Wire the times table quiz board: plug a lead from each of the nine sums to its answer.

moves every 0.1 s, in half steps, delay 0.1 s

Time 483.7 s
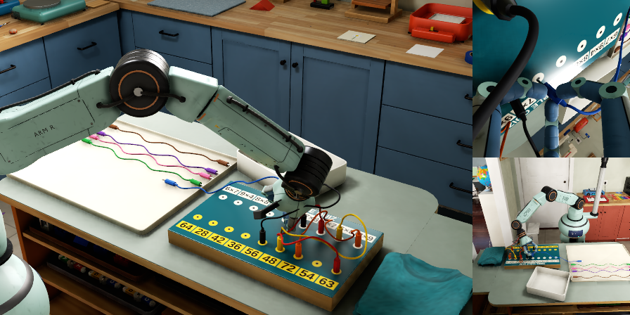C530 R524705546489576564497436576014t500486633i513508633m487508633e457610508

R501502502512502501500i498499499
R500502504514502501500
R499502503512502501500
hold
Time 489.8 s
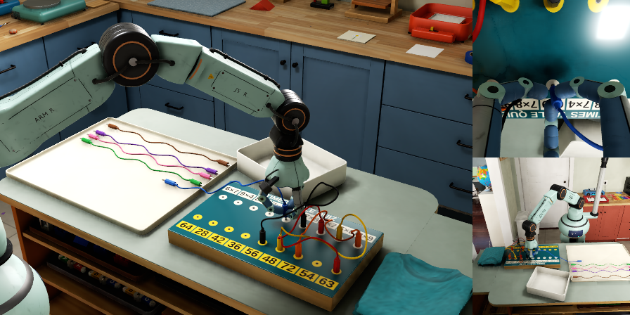C530 R525707546500600500458500591012t500487633i513506633m487507632e449604527

R499506503
R501506497m507499498
R503506496
R503508496
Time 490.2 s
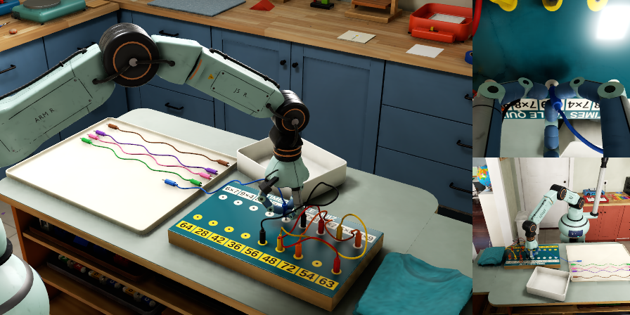C530 R525708546500600500458500591012t500487633i512507632m487508632e449604527

R500508500
R497508504
R498506505
R498506505
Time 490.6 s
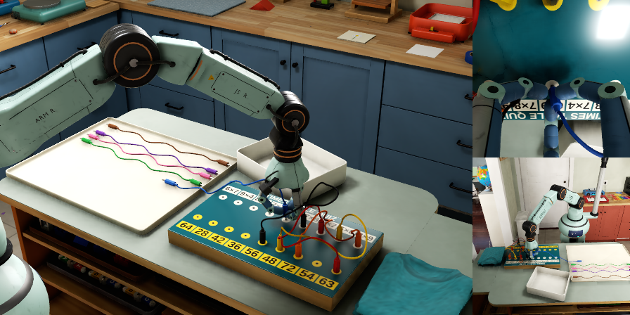C530 R525708546500600500458500591012t500487633i512507632m488507633e450604527

R497506504
Ri494501498
hold
Ri494501499
Rt500502500i496501499m505500498
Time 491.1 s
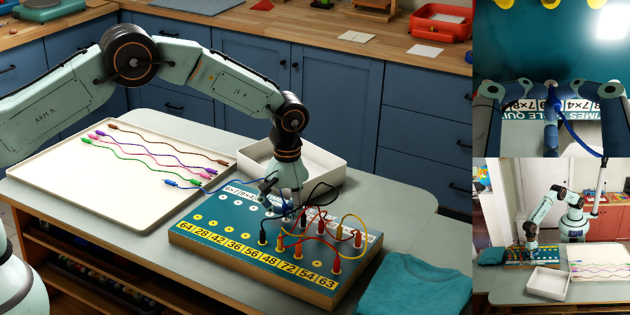C530 R525708547500600500458500591011t500487633i512507632m488506632e449604527

Rt500505500i499501501m502500500
R499504503t500505500i500500501m501500500
R498502501t500505500i500500501
R500502500t500500499i499500500
R501504497t500503497i494497496m506498497
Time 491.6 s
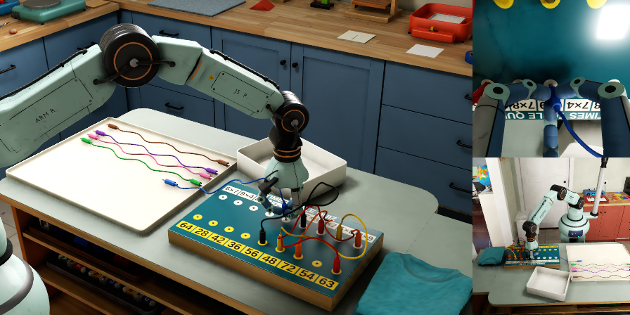C530 R525708547500600500458500591009t500491633i513507633m487506633e449604527

Rt500506495i490495493m510495494
R501506497t500507495i488494492m512494492
R501506497
R501508497i489495493
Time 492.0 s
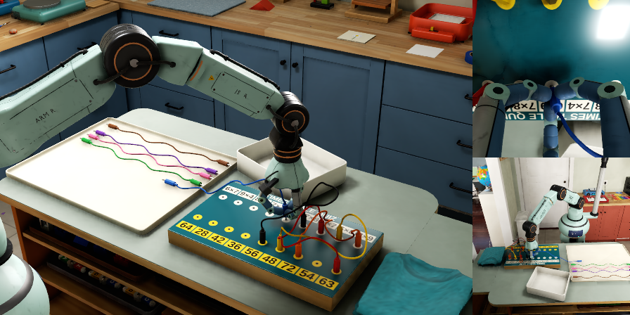C530 R525708546500600500458500591007t500492632i512506632m488506632e450604527

R499510498
R499512498m511495493
R500510500
hold
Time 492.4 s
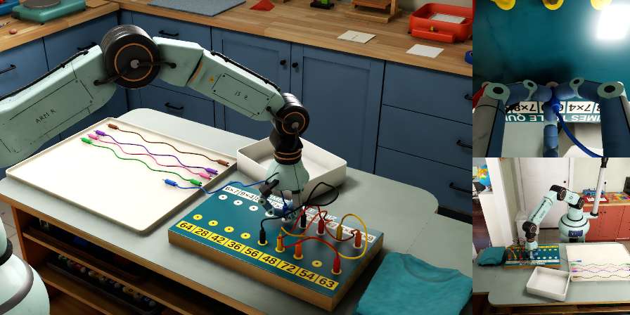C530 R525709546500600500458500591007t500492632i512506632m488506632e450605527

hold
hold
R498504501t500503498i494498497m506497497
R498502501t500500499i499500500m501500500
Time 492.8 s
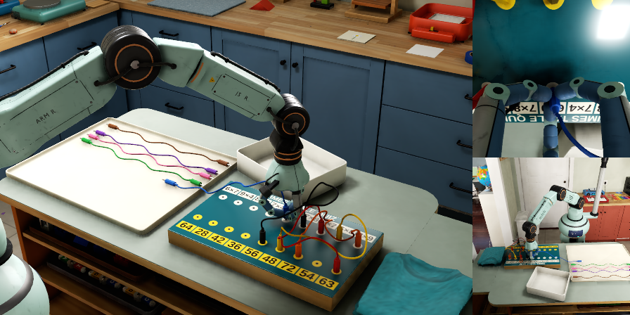C530 R525710546500600500458500591008t500492632i512506632m488506632e450605527

Rt500498500i502501500m498501500
R498500501t500496500i504502500m496502500
R498498501m497502500
R498494501i502501500
R496492502t500496500i499500500m501500500
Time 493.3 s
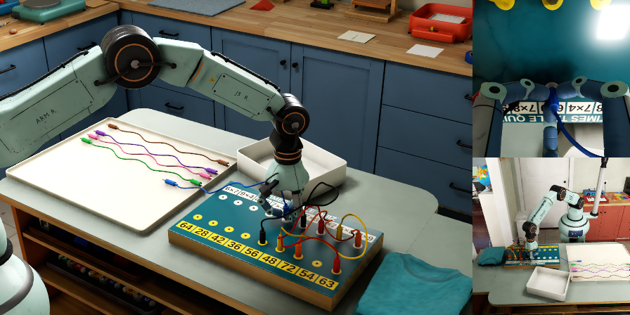C530 R525709546500600500458500591015t500488632i515508632m484507632e450605527

R498490501m501500500
Rt500497501
R500498500i500500501
Rt500504501i496498501m504499501
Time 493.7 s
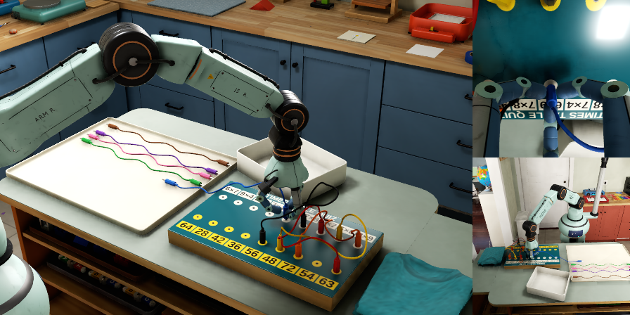C530 R525708546500600500458500591016t500484632i514508632m485507632e449604527

hold
Rt500505500i495498500m505498500
Ri495498500m501500500
Rt500502498i496498497m504498497
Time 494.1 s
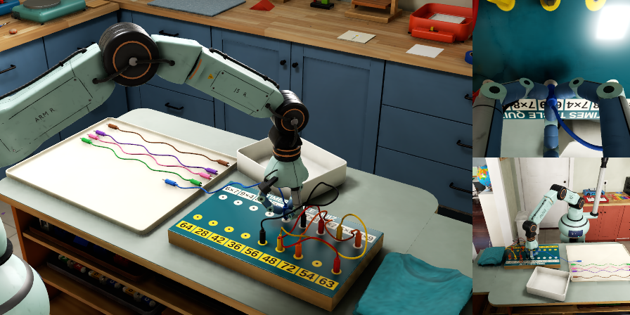C530 R525708546500600500458500591010t500488633i511506633m488507633e449604527

Rt500507494i490494491m511494491
Rt500509493i488493489m514492489
hold
Ri489494491m512493491
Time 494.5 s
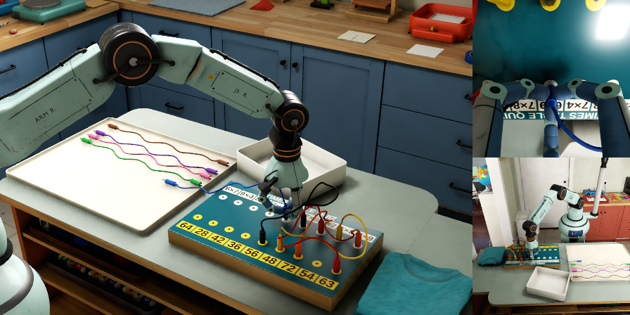C530 R525708546500600500458500591008t500489632i510505632m488506632e449604527

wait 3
Rt500512491i484491486m517490486
Rt500513491i483491485m518489485
R500502500t500513490m519489484
R500506500i482490484
R500510500
R500514500t500515489i480489482m521488482
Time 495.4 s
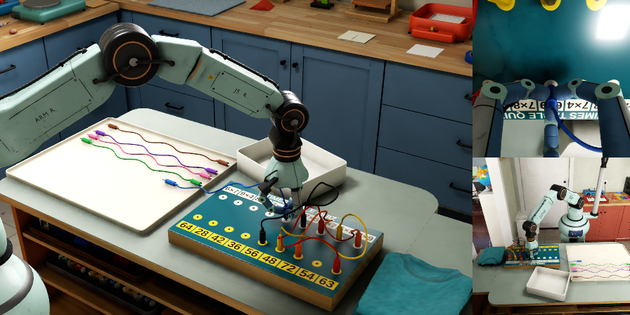C530 R525708546500600500458500591007t500489632i510505632m489507632e449604527

R498516501t500516487i478488479m523486478
R498518501t500518485i476487476m525485475
R500522500
R500524500
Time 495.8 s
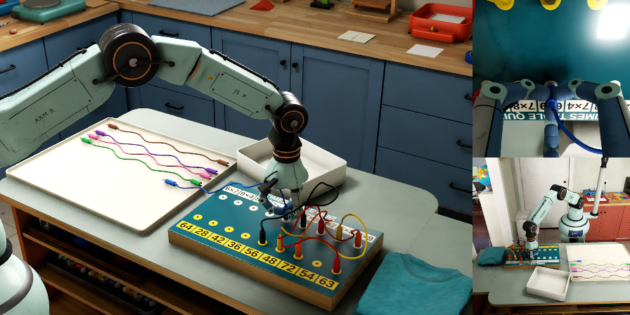C530 R525709546501600500458500591007t500489631i510506632m488507632e449604527

hold
R498516501
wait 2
R498510501
R498504501
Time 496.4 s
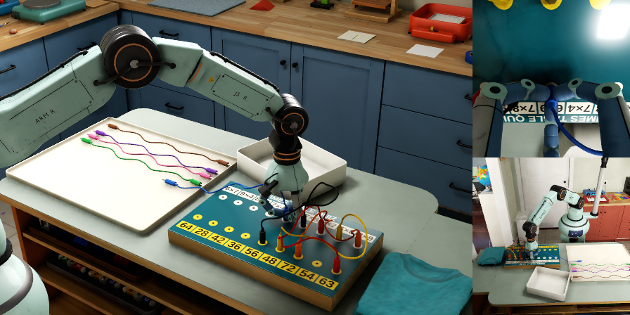C530 R525710546501600500458500591007t500489631i510505632m488507632e450605527

R498502501
R498498501
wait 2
Rt500515488i479488480m522488480
R498498501t500513490i482490483m520489483
Rt500512491i483491485m518490485
Rt500511492i485492487m516491487
Rt500510493i486492488m515491488
Ri487493489m515492489
Rt500511492i484492487m517491487
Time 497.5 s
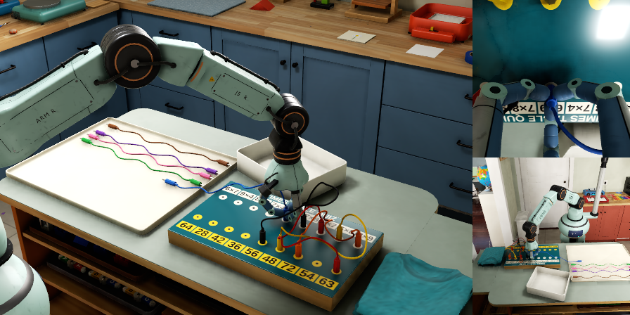C530 R525709546500600500458500591007t500489632i510505632m489506632e450605527

Rt500517486i478488478m523487477
R498496501t500518484i477487475m525486475
R497492499i476487475
R499486498
R500482500
R500480500
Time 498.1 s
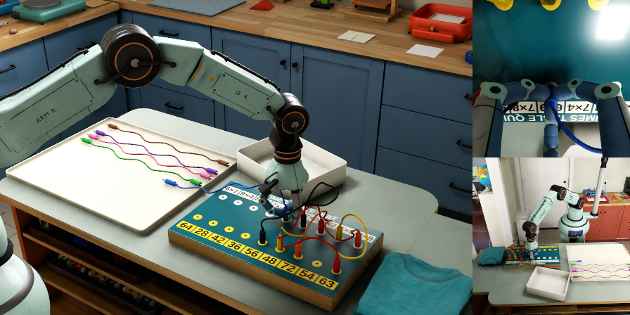C530 R525709546500600500458500591007t500489632i510505632m489506632e449604527

R499484498
Rt500515487i479489480m522488479
R500502500t500513490i482490484m519489484
hold
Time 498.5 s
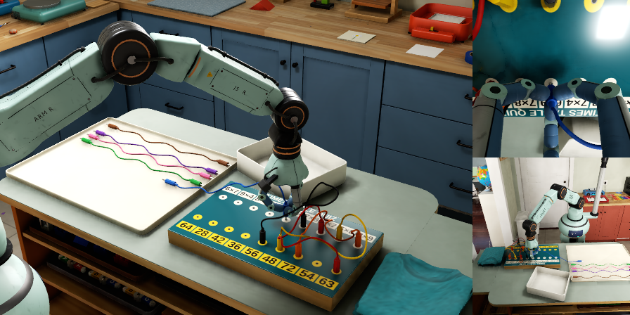C530 R525706546500600500458500591007t500489632i510505632m489506632e449603527

hold
hold
hold
R499502498
hold
